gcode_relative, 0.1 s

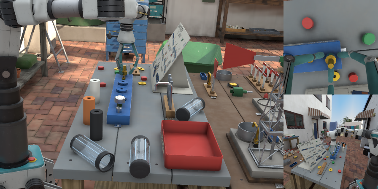R 542 -136 61, 0 0 -100, 85 52 0, 39, tips 0 -26 200, 22 13 200, -22 13 200. Base. Camera -60 -1663 574, 39 85 -36, 92 -40 6

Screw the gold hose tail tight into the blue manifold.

G91 G1 X0.0 Y0.0 Z0.0 A0.1 B0.0 C-0.4 S31.3
M100 (thumb) 0.0 7.1 0.0
M100 (index) -4.8 -3.0 0.0
M100 (middle) 6.1 -4.0 0.1
